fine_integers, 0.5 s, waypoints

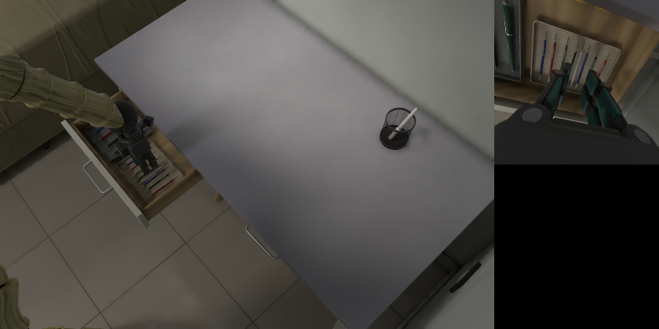R 688 -258 740, 0 0 -100, -71 -71 0, 28. Camera 46 -698 1916, 48 10 -87, 7 -100 -7
68849,-25786,74003,28993,-12019,-49,2799

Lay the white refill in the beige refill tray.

68824,-25802,83419,29001,-12026,-126,11173
